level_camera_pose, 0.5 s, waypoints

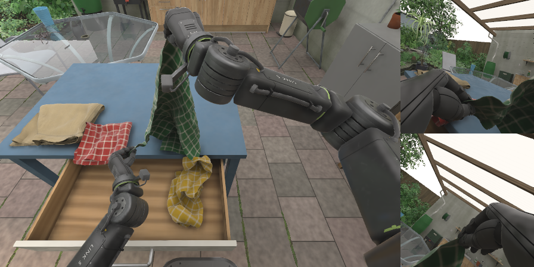R -67 163 419, -37 53 76, -24 -85 48, 0, tips 12 39 105, 18 44 106, 4 38 105, -10 39 103, -23 40 92. L -217 465 320, 18 42 89, 88 33 -33, 0, tips 10 -36 105, 16 -42 105, 2 -42 106, -10 -38 102, -23 -40 92. Base. Head 0 50. Camera 1364, 0 77 64, 100 0 0
R483541355463553576476415548000t500500500i500500500m500500500r500500500l500500500 L446616330518542589588533467000t500500500i500500500m500500500r500500500l500500500 B500500500 E500500

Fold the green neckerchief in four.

R502542353465552578478414547000t502517493i498488495m500496498 L446606335521542589570557457000t504483493i501511495m501505498r500499500l500499500 E499500
